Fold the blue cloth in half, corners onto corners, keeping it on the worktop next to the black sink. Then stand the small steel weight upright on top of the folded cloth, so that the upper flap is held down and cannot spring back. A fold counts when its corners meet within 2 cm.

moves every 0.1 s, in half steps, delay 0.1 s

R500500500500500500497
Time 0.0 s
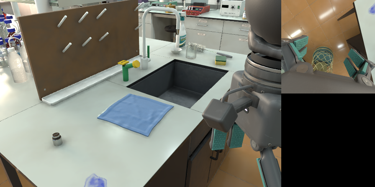C529 R533565304501600500489500599112e627458359

R500502513500502500500e494498516
R499506530500504500492e487494541
R499510558500506500500e488490555
R500514582500508500493e500486554
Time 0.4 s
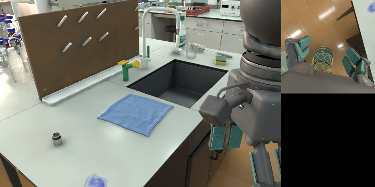C529 R533566308500600500490500600103e626457363

R501516597500512500500e505484553
R500516604500514500494
R498518607500512500500
R496518608500512500493
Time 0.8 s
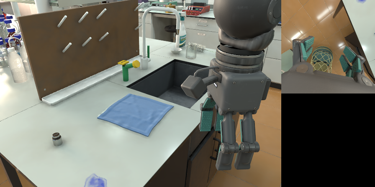C529 R533569326500600500498500600089e626454375

R498518610502512501500
R499518608503512500494
R499518605503512500500
R498520607500514500493
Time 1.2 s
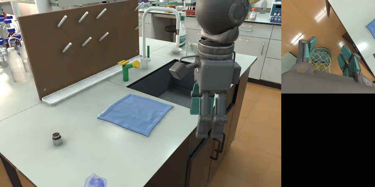C529 R533574350500600499507500600075e627452387

R499520608500514500500
R499518608503512500494
R498518607503512500500
R499520605502512501493
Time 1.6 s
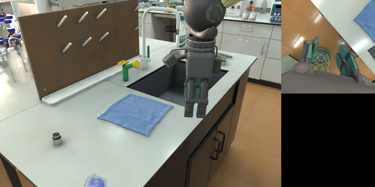C529 R532578373500600499517501599061e628451397

R499520608502512501500e498504553
R499518608502514501494
R498518607500514500500
R498518607501512498493
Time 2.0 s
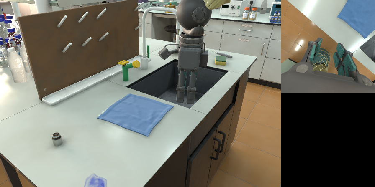C529 R532583400500600499528501596047e627452409

R499520608503512500500
R499520608503512500497
R501518607502512501500
R498518607502514501500e495514553
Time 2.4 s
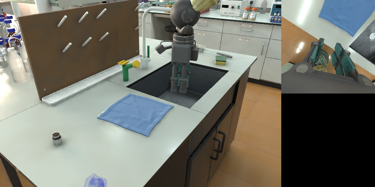C529 R532587423500600499536500593036e626454420

R498520607502514501500
R498522607500512500500
R499528605501512498500
R499534602503512500500
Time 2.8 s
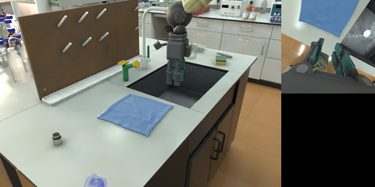C529 R531592447500600499545501589036e625458433

R499548592502510501500
R499560587502508501500
R500574572
R499584551502502501500e464546540
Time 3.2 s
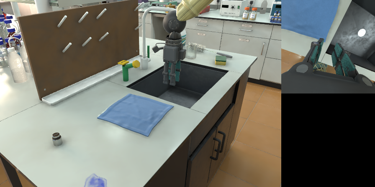C529 R531604467500600499551500586036e620465443

R500576528e467540530
R498554512e473528514
R499530502e483516504
hold
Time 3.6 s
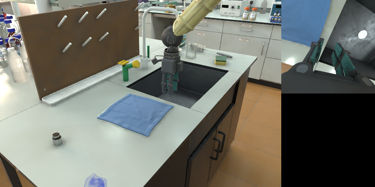C529 R531618473500600499552500586036e613474450

R501500498
R501498498
hold
hold
hold
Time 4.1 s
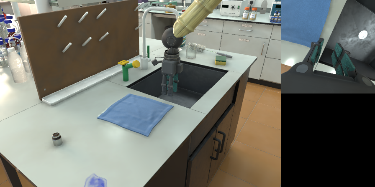C529 R531619473500600500552500586036e612474450

R500498497
hold
hold
R501500496
R497506485
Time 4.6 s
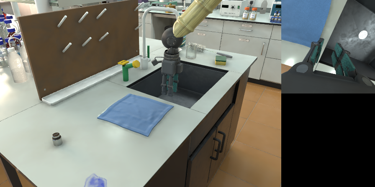C529 R531619472500600500552500586036e612474450

R493512471
R490520456
R489522450
R491520454
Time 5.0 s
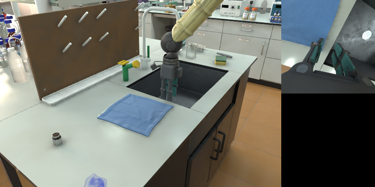C529 R529622465500600500552500586036e609475447

R492516465
R495508481
hold
hold
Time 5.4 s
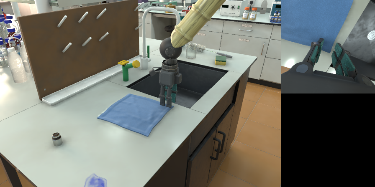C529 R528625459500600500552500586036e605476442

hold
R501502498
R501506498
R500510500
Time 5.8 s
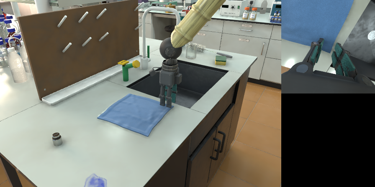C529 R528625459500600500552500586036e605476442

R500510500
R500510500
R501510498
R501510498
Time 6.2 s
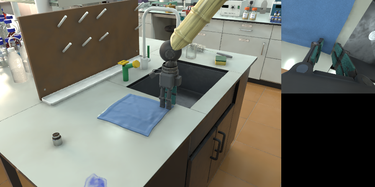C529 R528628459500600500552500586036e604478443

R500510500
R500512500
R501498498
hold
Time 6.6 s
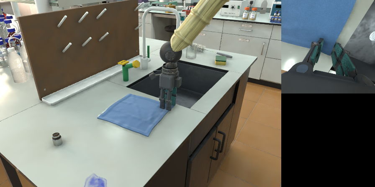C529 R528629459499600500552501586036e603479443

hold
R500500500
hold
hold
R500500497501500498494
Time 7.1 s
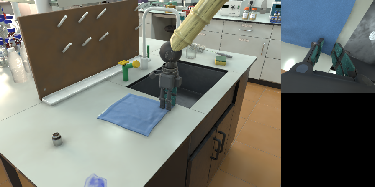C529 R528629459500600500552500586036e604478443

R498500496
R497500495500500500488
R496502492
R496502492500500500492
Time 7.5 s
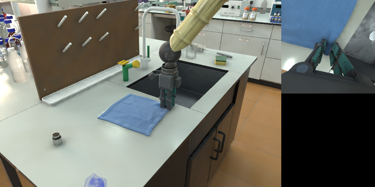C529 R527628459500600500552500586023e603478442

R496502492
R496504492500500500495
R496504492
R497504495500500500495
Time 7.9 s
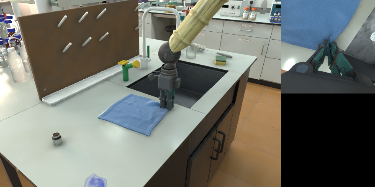C529 R527629457500600500552500586010e602479441

R497504495500500500495
hold
hold
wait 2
R496488492503500497500
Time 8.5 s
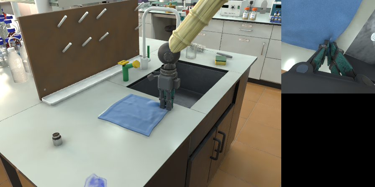C529 R526629456500600500552500586008e602479441

R493472484505500497500
R488458474508500496500
R487450471509500495500
R483448468511500493500
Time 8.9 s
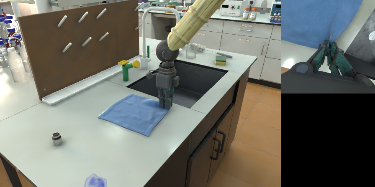C529 R524624454502600503551496586008e602476434

R480452465511500493500
R479454462511500493500
R479454462509500495500
R479454462509500495500
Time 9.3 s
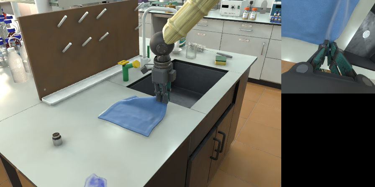C529 R520613446507599511551487585008e601472420

R478456464509500495500
R476458460509500492500
R476462457509500492500
R474476453509500495500
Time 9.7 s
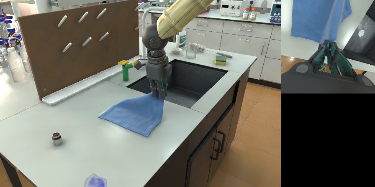C529 R516604438511598518550479584008e600471408

R471492450509500495500
R471510450509500495500
R471526453509500495500e467534452
R476526463508500496500e471532463
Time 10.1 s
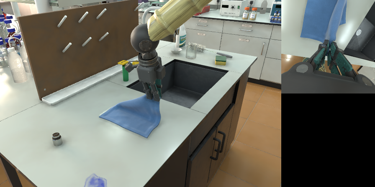C529 R510601428515596525549471582008e596474395

R486520473505500497500
R494510485504500498500
hold
hold
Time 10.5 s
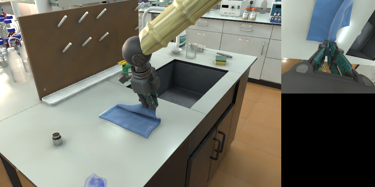C529 R506606422518594529548466580008e591480389

hold
hold
R500500500
R498502499
R495512493501502498500
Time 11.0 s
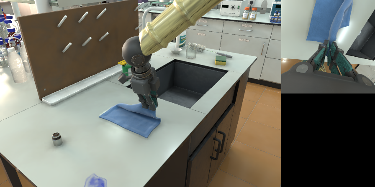C529 R506606422518594530548466580008e591480389

R491522485505502497500
R487532479507500495500
R487538479509500495500
R487540481509502495500
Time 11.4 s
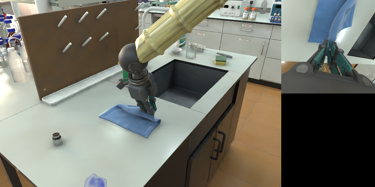C529 R504610419520593532548462579008e587484385

R488540483509502495500
R488540483508502496500
R491542485508502496500
R492538488507502495500
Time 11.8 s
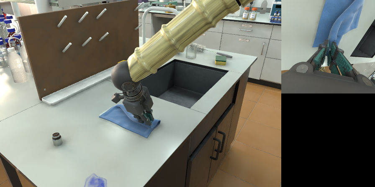C529 R502618416524590537548456576008e581494378

R496532492507500495500
R498518496504500498500
hold
R501500498
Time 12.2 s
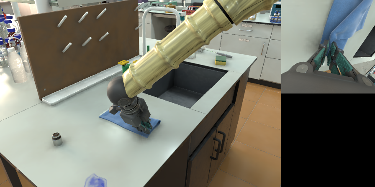C529 R500626414527587542547450573008e578501374

hold
hold
hold
R502498501
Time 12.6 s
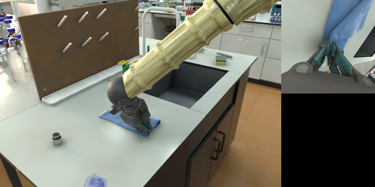C529 R500626414527587542547450573008e578501374

R502500501
hold
hold
hold
R500500500500500500520
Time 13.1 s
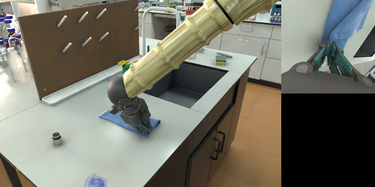C529 R500626414527587542547450573008e578501374

hold
hold
hold
R498492496
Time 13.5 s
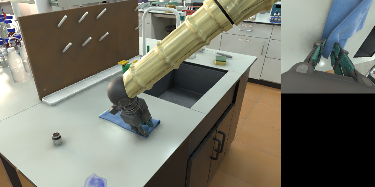C529 R500626414527587542547450573028e578501374

R493478489
R487458487497504503500
R482438490495512506500
R482440516491518511503
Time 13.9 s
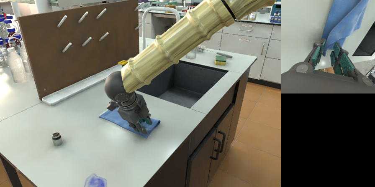C529 R498620412527588540549452572028e579499374

R487460551489524514500
R491482578486528517500
R493492585486528517500
R494494586488528518505e507482586
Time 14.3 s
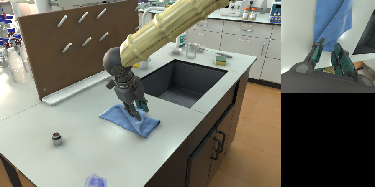C529 R495612421524593530564462567031e581493385

R496494584488526518500
R496494587486528517500
R497496586486528517500
R494496586488528518500
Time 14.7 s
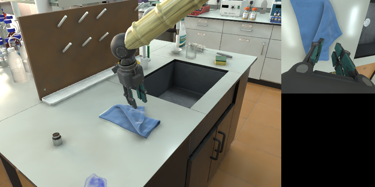C529 R494611442515598514583479552036e582490403

R496494584488526518500
R495500581488526518500
R496510577489526517500
R496520559491520511500
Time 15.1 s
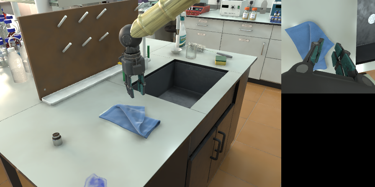C529 R493612460504600503593495536036e585489420

R498526534495510506500
R500522513
R502510501
hold
